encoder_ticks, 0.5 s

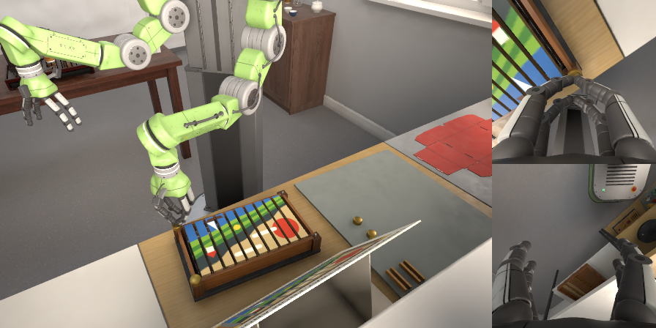R joints 35 -41 90 69 108 162 -17, 348 -387 235, 0 0 -100, 0 100 0, 126, tips 18 -74 147, 18 74 147, -18 74 147, -18 -74 147. L joints -18 -2 38 68 133 130 -113, 486 66 89, 0 0 -100, 9 -100 0, 0, tips 19 6 147, 18 -7 147, -18 -7 147, -18 6 148. Torso joints 743. Base. Camera 1009 426 721, -75 -24 -61, -28 96 -3
2449,1582,3067,2832,3275,3889,1850,126,18,-74,147,18,74,147,-18,74,147,-18,-74,147,1843,2021,2478,2821,3561,3524,757,0,19,6,147,18,-7,147,-18,-7,147,-18,6,148,743,0,0,2048

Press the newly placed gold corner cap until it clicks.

2447,1586,3066,2828,3273,3890,1851,126,18,-74,147,18,74,147,-18,74,147,-18,-74,147,1844,2031,2459,2814,3577,3500,772,0,19,-11,138,18,18,132,-18,19,133,-18,-20,132,742,0,0,2048
